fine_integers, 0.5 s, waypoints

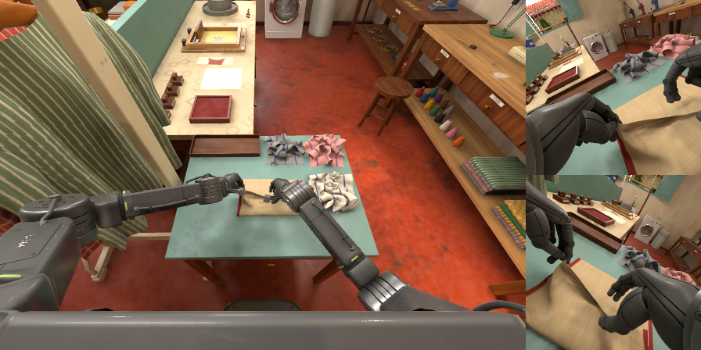R 498 -37 847, 0 27 -96, 100 0 0, 32, tips 12 17 104, 20 61 105, 5 62 105, -9 34 56, -18 33 50. L 516 80 854, 0 -31 -95, -100 0 0, 0, tips 14 -50 98, 20 -48 106, 4 -33 98, -8 -36 47, -18 -35 43. Base. Head 0 54. Camera 126 1 1500, 58 0 -82, 0 -100 0
49777,-3667,84717,-20730,-20725,-2898,3162,1247,1733,10437,1987,6130,10510,522,6181,10547,-850,3356,5558,-1823,3303,4995,51557,8046,85396,20468,-20537,3323,0,1350,-4966,9766,1970,-4828,10594,408,-3294,9790,-843,-3607,4700,-1831,-3505,4253,0,0,0,3,9504

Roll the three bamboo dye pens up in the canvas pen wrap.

49958,-3572,83063,-20733,-20727,-2908,3188,1258,1709,10439,1993,6077,10542,519,6187,10543,-858,3392,5577,-1755,3268,5025,51546,7998,85356,20457,-20524,3338,0,1614,-5964,9072,1679,-3230,9845,430,-3424,9837,-861,-3609,4709,-1786,-3432,4315,-11,4,-2,24,9499
